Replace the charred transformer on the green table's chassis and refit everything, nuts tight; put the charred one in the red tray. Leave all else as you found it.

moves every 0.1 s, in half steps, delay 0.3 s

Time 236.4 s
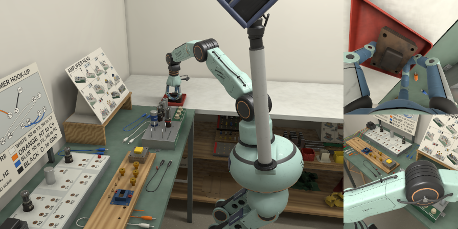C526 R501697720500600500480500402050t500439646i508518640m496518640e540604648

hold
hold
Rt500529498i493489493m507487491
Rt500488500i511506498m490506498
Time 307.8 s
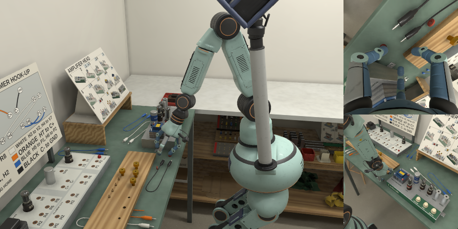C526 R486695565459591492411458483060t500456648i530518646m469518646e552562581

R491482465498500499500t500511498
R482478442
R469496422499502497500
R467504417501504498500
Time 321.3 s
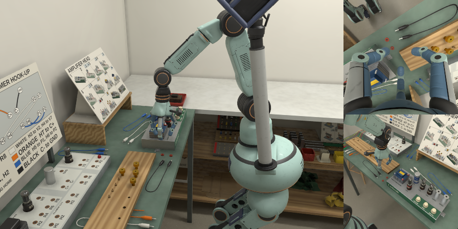C526 R487673563499599489407495464055t500464646i530518646m469518646e557560582

hold
hold
hold
Rt500499501i502501501m499501501
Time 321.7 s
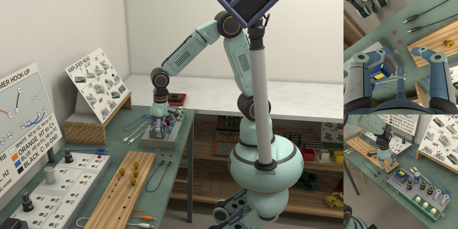C526 R485675569500600500406500466055t500464646i530518646m469518646e555561582

Rt500491503i509505503m491505503
Rt500475504i519511503m481511503
Rt500464501i532518501m468518501
Rt500468498i531518498m469518498
Ri521512496m479512496
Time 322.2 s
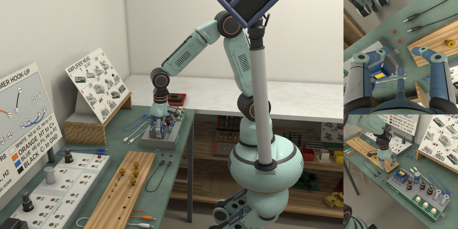C526 R485675569500600500406500466067t500458649i536521649m464521649e555560582

Rt500490498i510506497
Rt500495498
Rt500496498
R500502500t500509500i492495500m508495500
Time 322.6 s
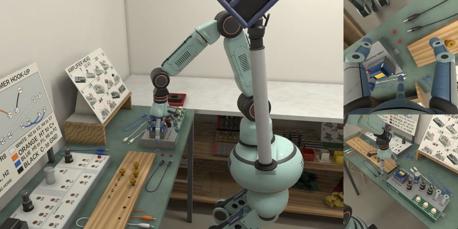C526 R485674569500600500406500466139t500423648i567539648m433539648e555560582

R500510500t500514500i489494500m510494500
R500518500m510494500
R500520500t500507499i492495499m509495499
R500520500t500505500i491495500m509495500
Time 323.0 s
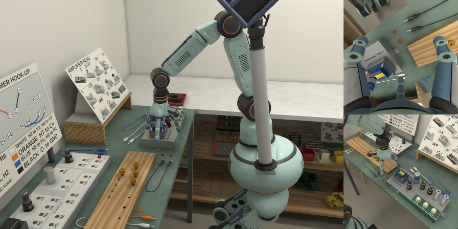C526 R485675569500600500406500466142t500420647i569540647m432539647e555561582

R500520500t500504500i490494500m510494500
R500522500t500506500i490494500m510494500
R500520500t500507500i490494500m510494500
R500516500t500508500i490494500m510494500
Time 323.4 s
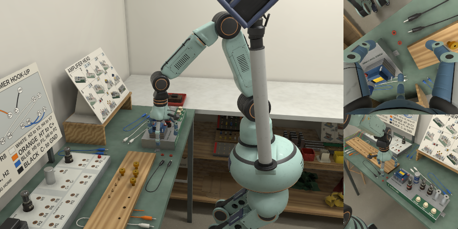C526 R485679569500600500406500466110t500435647i554531647m447531647e552562581

Rt500508500i490494498m510494496
R500502500t500508500i490494494m510494492
Rt500509500i490494490m512493487
Rt500509499i489494488m511494490
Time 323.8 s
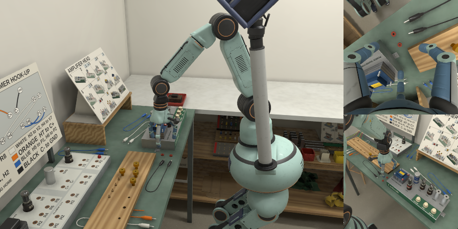C526 R485683569500600500406500466086t500444647i542524647m459524647e550563581

Rt500512493i490494492m510495494
Rt500512489i491495496m509495498
Rt500512488i492495499m505497499
Rt500511492i495497499m505497499
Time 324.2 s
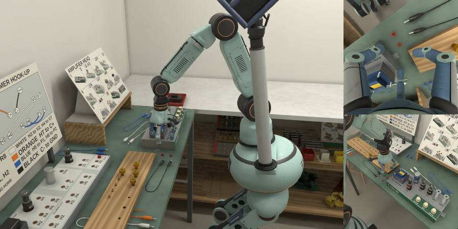C526 R485683569500600500406500466059t500453647i530517637m472516635e550563581

Rt500508497i496498500m503498500
Rt500506499
Rt500505500i498499500
R500502500t500505500
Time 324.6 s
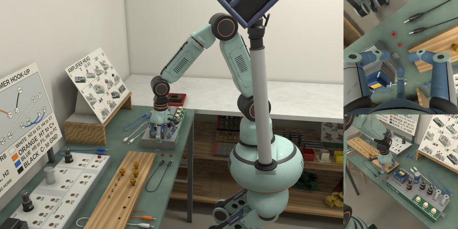C526 R485683569500600500406500466035t500469634i520511633m480512633e550563581

R500512500t500503499i498499499m501499499
R500526500t500504498i496497497m504498497
R500534500t500501499i498499499m502499499
R500538500t500503499i496498498m504498498
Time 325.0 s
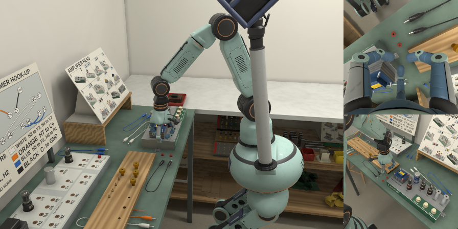C526 R485683569500600500406500466027t500477633i518510633m482510633e550563581

R502536501t500500501i502501502m498501502
R500530500t500500501
R500518500
hold
